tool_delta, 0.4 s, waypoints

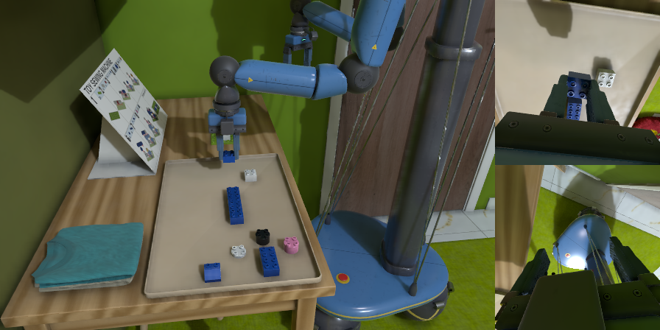R 182 416 1414, 0 100 -1, 78 0 62, 94. L -59 491 884, 0 100 0, 100 0 4, 30. Base. Camera 574, -1 51 86, 100 2 0

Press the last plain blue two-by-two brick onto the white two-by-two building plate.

R500500500 L656490469500500498470 B500500500
